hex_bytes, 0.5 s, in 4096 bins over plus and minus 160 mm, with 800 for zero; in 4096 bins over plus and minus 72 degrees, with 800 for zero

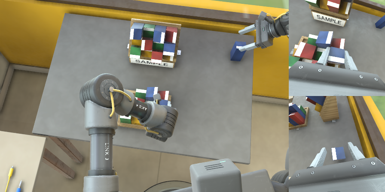R 401 1226 731, -70 71 6, 9 0 100, 70. L 65 1258 464, 10 71 70, 99 0 -14, 43. Base. Camera 1366, 0 93 37, 100 0 0

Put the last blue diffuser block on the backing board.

63D7F89B880280D80071D8008008008008008007CB800800800
